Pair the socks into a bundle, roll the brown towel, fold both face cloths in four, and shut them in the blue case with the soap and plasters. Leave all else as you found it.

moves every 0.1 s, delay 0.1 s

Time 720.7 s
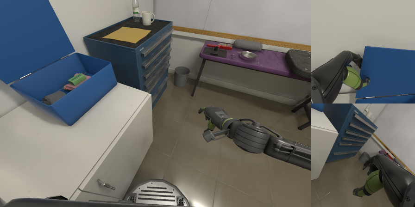C549 R555614323494596528489472595054t515499625i515594625m507543574r490541566l479539560e630573251 L328537359506566575596516478035t515478624i524428625m506427625r490460566l479461560e370555259 E503549

L502502503
L502503503
L502502503
L502501502
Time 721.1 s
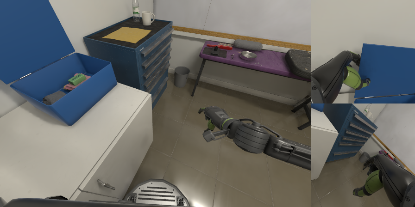C549 R555614323494596528489472595054t515499625i515594625m507543574r490541566l479539560e630573251 L328539361506566575596516478038t515480625i524427625m506427625r490460566l479461560e370555260 E503549

hold
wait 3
Lt500497500i500501500m500501500
Lt500493499i500503500m500503500r500500498l500500498
Lt500498500i500501500m500501500r500500499l500500499
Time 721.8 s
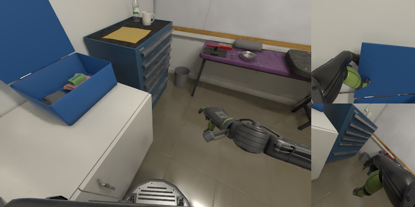C549 R555614323494596528489472595054t515499625i515594625m507543574r490541566l479539560e630573251 L328539361506566575596516478038t515480625i524427625m506427625r490460566l479461560e370555260 E503549

Lt500495499i500503499m500503499
Lt500501500i500501500m500501500r500500501l500500501
Lt500496500i500502500m500502500r499500500l501500500
Lt500493499i500504500m500503500r500500497l501500497
Lt500501500i500501500m500500501r500500501l501500500
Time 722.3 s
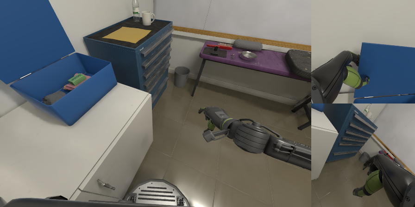C549 R555614323494596528489472595054t515499625i515594625m507543574r490541566l479539560e630573251 L328539361506566575596516478028t515474624i524431625m506431625r490460565l479461559e370555260 E503549

Lt500497500i500502500m500502500r500500501
Lt500503501i500500501m500501500r500500502l500500502
Lt500501500i500500501
Lt500496499i500503499m500503499r500500499l500500499
Lt500499500i500502499m500501500r499500500l500500501
Lt500495499i500504499m500502499r500500499l500500499
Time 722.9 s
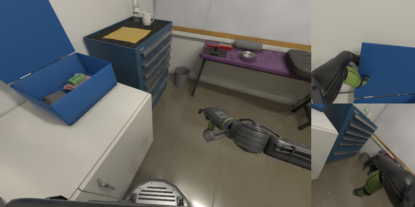C549 R555614323494596528489472595054t515499625i515594625m507543574r490541566l479539560e630573251 L328539361506566575596516478024t515472624i524433626m506433625r490460566l479461559e370555260 E503549

Lt500493498i499504499m500503499r500500497l500500497
Lt500492498i499504499l501500497
Lr500500497l501499497
Lt500506502i501497501m500498501r500500503l500500503
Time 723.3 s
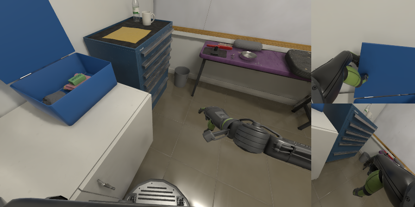C549 R555614323494596528489472595054t515499625i515594625m507543574r490541566l479539560e630573251 L328539361506566575596516478012t515464622i523438624m506436624r490460563l479461557e370555260 E503549

Lt500502501i501499501m500500501r500500502l500500502
Lt500497500i500502500m500503500r500499499l500500499
Lt500501501i500501501m500501501r500500501l500500501
Lt500501500i500499500m500499500
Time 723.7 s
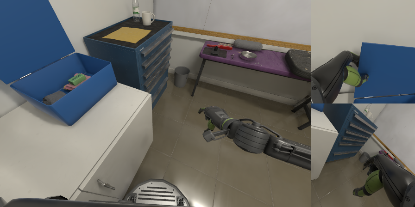C549 R555614323494596528489472595054t515499625i515594625m507543574r490541566l479539560e630573251 L328539361506566575596516478013t515465623i524438625m506437625r490460564l479461558e370555260 E503549

Lt500502501i500501500m500501500
Li500501500m500501500
Lt500495499i500503499m500503499r500500499l501500499
Lt500499500i500501500m500501500r500500501l501500500
Lt500499500r500500501
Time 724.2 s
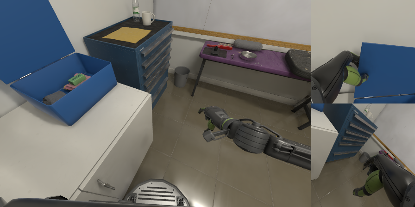C549 R555614323494596528489472595054t515499625i515594625m507543574r490541566l479539560e630573251 L328539361506566575596516478010t515464623i523440625m506439624r490460565l479461559e370555260 E503549

Lt500497499i500501500m500501500r500499499l500500499
Lt500502500i500499500m500499500r500499500l500500501
Lt500498500i500501500m500501500r500500499l500500499
Lt500494498i500503499m500503499r500500497l500500498
Lt501492498m500504499l501500497
Lt500503501i500498501m500499501r500500502l500500502
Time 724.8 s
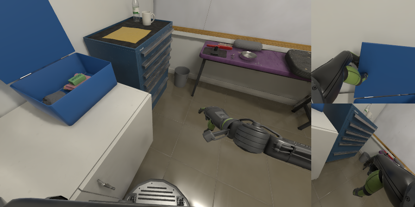C549 R555614323494596528489472595054t515499625i515594625m507543574r490541566l479539560e630573251 L328539361506566575596516478004t515460623i523442624m506441624r490460564l479461557e370555260 E503549

Lt500502501i500499501m500499501r500500502l500500502
Lt500497499i499502499m500501499r500499499l500499499
Lt501493498i499505499m500504499r500500497l501500497
Lt500502502i500501501m500501501r500500502l500500501
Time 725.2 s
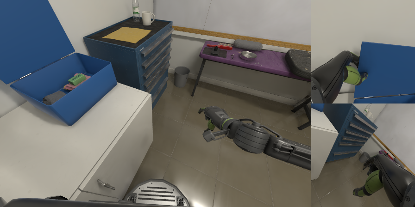C549 R555614323494596528489472595054t515499625i515594625m507543574r490541566l479539560e630573251 L328539361506566575596516478003t516460623i523442624m506441624r490459564l479460557e370555260 E503549

Lt499505502i501497501m500498501
Lt500500499i500499500m500500499r500500502l500500502
Lt501491497i499505498m500505498r500500497l500500498
Lt501490497l501500497
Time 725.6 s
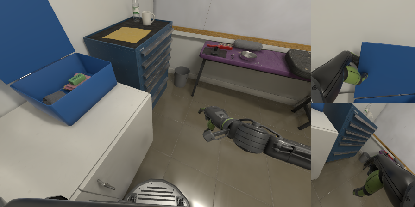C549 R555614323494596528489472595054t515499625i515594625m507543574r490541566l479539560e630573251 L328539361506566575596516478005t515461623i523441625m506441624r490459566l479461559e370555260 E503549

hold
Lr500500497l501499498
Ll500500498
Lr500500497l500500498
Lm499504498r500500497l500500498
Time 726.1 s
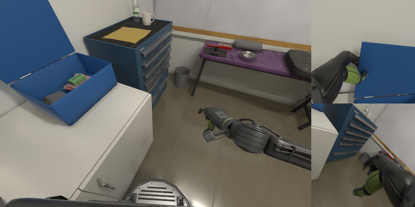C549 R555614323494596528489472595054t515499625i515594625m507543574r490541566l479539560e630573251 L328539361506566575596516478001t516458623i523443625m507443625r490460561l479460555e370555260 E503549

hold
Lr499499498l500499498
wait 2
L505498498501500502500r500499499l500499499
L509498496501501503500
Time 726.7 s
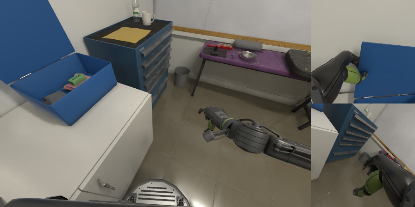C549 R555614323494596528489472595054t515499625i515594625m507543574r490541566l479539560e630573251 L328539361506566575596516478000t515458623i523443625m506443624r490459557l478459552e370555260 E503549

L513499493502502505500
L516499492503502506500i500503499r500499499
L518500491503502507500
L519500491503503508500
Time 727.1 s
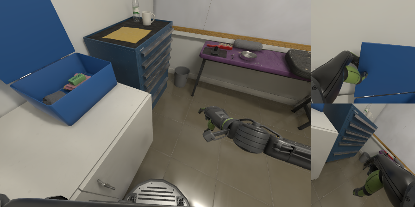C549 R555614323494596528489472595054t515499625i515594625m507543574r490541566l479539560e630573251 L333539359503564577594524476000t515459623i523443625m506443624r490458557l478458551e368553251 E503549

L520501491504503508500
L520502491504503508500
L520503491503503508500e501487478
L519504492503503508500e502489481
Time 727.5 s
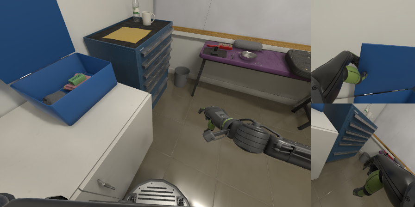C549 R555614323494596528489472595054t515499625i515594625m507543574r490541566l479539560e630573251 L341541356499560580590536474000t515459623i523443625m506443624r490458556l478458551e367544238 E503549

L518504492503503508500e502491482
L519505492502503508500e502493484
L519506492503503508500
L519507492503503509500
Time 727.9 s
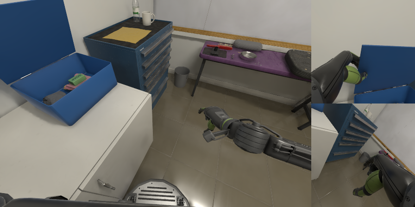C549 R555614323494596528489472595054t515499625i515594625m507543574r490541566l479539560e630573251 L348544352495557582584547472000t514459623i523444625m506443624r490458556l478458551e368541231 E503549

L518507492502503509500
L517507493502503508500
L517509493503502508500
L517509493503502509500t503492497
